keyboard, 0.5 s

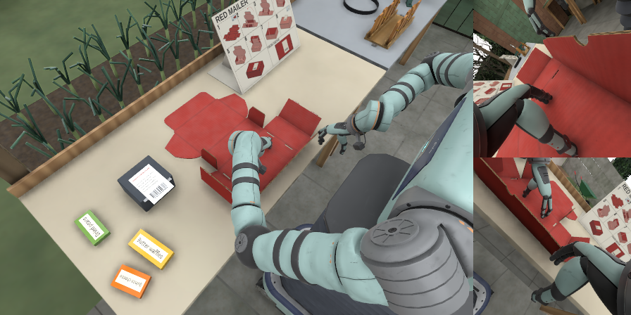R 330 761 537, 12 99 -11, -74 17 65, 61, tips 13 3 105, 17 76 106, 4 77 105. L 101 816 535, -7 99 10, -67 3 -74, 81, tips 12 10 103, 18 -88 105, 3 -88 106. Base. Camera 829, 2 84 54, 100 -3 0

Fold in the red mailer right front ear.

R> a24 w20
